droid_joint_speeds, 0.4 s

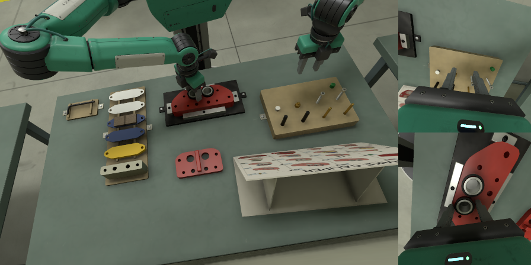R joints 104 30 -115 130 -91 68 -16, 393 -88 860, -1 1 -100, 92 39 -1, 54. L joints 98 60 -93 120 -85 91 -127, 492 281 948, 0 0 -100, 11 99 0, 41. Torso joints 563. Base. Camera 918 -126 1541, -46 2 -89, 25 96 -11

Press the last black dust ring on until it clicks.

[0.04, 0.01, 0.04, 0.01, 0.07, 0.03, -0.01, 0.51, 0.00, 0.00, 0.00, 0.00, 0.00, 0.00, 0.00, 0.63, 0.000, 0.000, 0.000, 0.000]
